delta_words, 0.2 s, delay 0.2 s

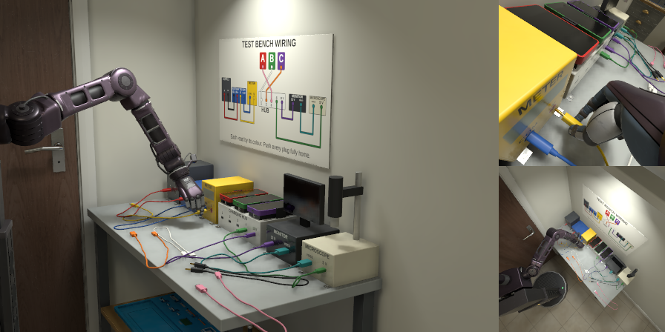R -155 477 1738, 16 94 28, 59 14 -80, 1, tips 14 29 104, 13 48 106, 5 38 53, -9 36 47, -18 35 43. Base. Camera 523, 0 19 98, 100 0 0

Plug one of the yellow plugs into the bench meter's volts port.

R right 3 away 2 tipaway 0 close 1t499510497i502489496m500500500r500500500l501499501 B500500500
